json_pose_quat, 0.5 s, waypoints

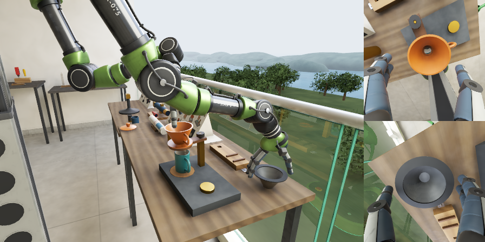R 621 -397 62, 0 0 -100, -83 55 0, 126, tips 0 -75 146, 12 74 146, -12 74 146. L 398 -140 248, 8 -3 -100, -64 -77 -3, 126, tips 0 74 146, 12 -72 147, -12 -72 147. Base. Camera -18 -744 471, 56 77 -31, 80 -59 -1
{"right": {"position": [0.621, -0.397, 0.062], "rotation": [0.000, 0.474, -0.881, 0.001], "gripper": 0.126, "thumb": [0.000, -0.075, 0.146], "index": [0.012, 0.074, 0.146], "middle": [-0.012, 0.074, 0.146]}, "left": {"position": [0.398, -0.140, 0.248], "rotation": [0.000, 0.939, -0.341, 0.042], "gripper": 0.126, "thumb": [0.000, 0.074, 0.146], "index": [0.012, -0.072, 0.147], "middle": [-0.012, -0.072, 0.147]}, "base": [0.000, 0.000, 0.000]}

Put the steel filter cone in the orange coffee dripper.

{"right": {"rotation": [0.000, 0.474, -0.881, 0.002], "middle": [-0.012, 0.073, 0.146]}, "left": {"position": [0.396, -0.022, 0.242], "rotation": [-0.003, 0.968, -0.252, 0.017], "index": [0.012, -0.073, 0.147], "middle": [-0.012, -0.074, 0.147]}}
